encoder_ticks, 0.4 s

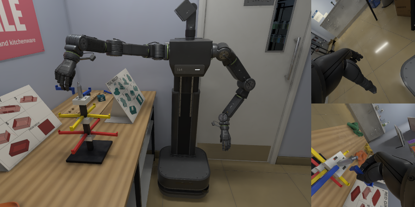R joints 105 56 -95 46 86 -64 -17, 632 -554 1140, -2 -26 -96, 100 4 -3, 7, tips 14 28 105, 18 48 105, 4 48 105, -8 34 55, -18 33 50. L joints -15 46 -67 82 -59 -39 123, 171 268 551, 0 0 -100, -100 0 0, 81, tips 13 10 103, 18 -89 104, 3 -90 105, -11 -90 102, -24 -88 86. Torso joints 751. Base. Camera 1354 -103 1386, -91 -9 -39, -9 100 -2
3245,2680,966,2574,3023,1321,1858,7,14,28,105,18,48,105,4,48,105,-8,34,55,-18,33,50,1882,2572,1291,2981,1379,1603,3446,81,13,10,103,18,-89,104,3,-90,105,-11,-90,102,-24,-88,86,751,0,0,2048

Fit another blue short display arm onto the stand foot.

3226,2695,958,2625,3006,1331,1891,0,13,40,101,17,42,103,3,43,103,-8,34,56,-18,33,50,1882,2572,1291,2981,1379,1603,3446,81,13,10,103,18,-89,104,3,-89,105,-11,-90,102,-24,-88,86,751,0,0,2048
